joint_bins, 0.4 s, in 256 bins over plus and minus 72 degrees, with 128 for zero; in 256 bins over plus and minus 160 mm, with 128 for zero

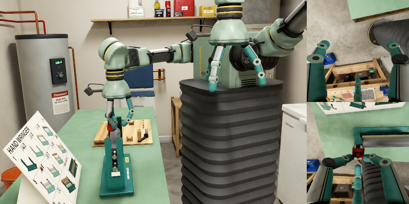R joints 87 -4 -78 68 -141 124 -16, 523 95 260, 0 0 -100, -72 -69 0, 26, tips 0 -23 147, 19 12 147, -15 9 145. L joints 5 125 6 119 -84 99 -94, 317 413 426, 0 0 -100, 0 -100 0, 142, tips 0 82 147, 71 -41 147, -71 -41 147. Torso joints 504. Base. Camera 747 994 539, -36 -91 -22, -93 37 -3

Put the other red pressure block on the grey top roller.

124 129 126 132 126 123 127 19 128 128 128 128 128 128 128 128 128 128 128 128 128 128 128 128 255 128 128 128 128 128 128 128 128 128 128 128 128 128
